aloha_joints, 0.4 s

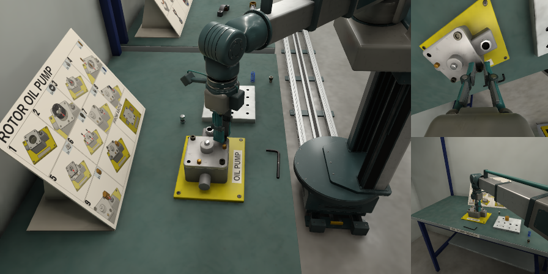R joints -51 94 158 158 0 -94 -103, 542 598 949, 0 0 -100, -45 -89 0, 17. Torso joints 627. Base. Camera 502 1197 1477, 10 -74 -67, -99 -10 -3
[-0.883, 1.648, 0.158, 0.158, 0.000, -1.643, -1.795, 0.18, 0.627, 0.000, 0.000, 0.000]

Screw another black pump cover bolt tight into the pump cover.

[-0.883, 1.648, 0.157, 0.157, 0.000, -1.642, -1.814, 0.00, 0.627, 0.000, 0.000, 0.000]
